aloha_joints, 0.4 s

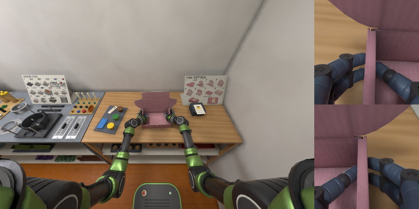R joints -5 10 81 51 -50 47, 710 -113 54, 84 0 -54, 6 -99 9, 4, tips 0 -15 144, 12 7 146, -12 5 145. L joints -5 7 85 46 -46 55, 695 135 52, 83 9 -56, 5 -100 -8, 5, tips 0 16 144, 12 -7 145, -12 -6 145. Torso joints 653. Base. Head 0 48. Camera 112 0 837, 67 0 -74, 0 -100 0
[-0.082, 0.122, 1.486, 0.802, -0.803, 0.960, 0.04, 0.000, 0.016, 0.144, 0.012, -0.007, 0.145, -0.012, -0.006, 0.145, -0.081, 0.177, 1.414, 0.888, -0.869, 0.824, 0.04, 0.000, -0.015, 0.144, 0.012, 0.007, 0.146, -0.012, 0.005, 0.145, 0.653, 0.000, 0.000, 0.000, 0.001, 0.837]

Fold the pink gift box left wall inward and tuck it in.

[0.107, 0.065, 1.529, 0.931, -0.952, 0.762, 0.00, 0.000, 0.008, 0.142, 0.012, -0.002, 0.143, -0.012, 0.000, 0.143, -0.271, 0.128, 1.449, 0.755, -0.693, 1.006, 0.00, 0.000, -0.003, 0.140, 0.012, -0.004, 0.141, -0.012, -0.003, 0.141, 0.654, 0.000, 0.000, 0.000, 0.003, 0.838]
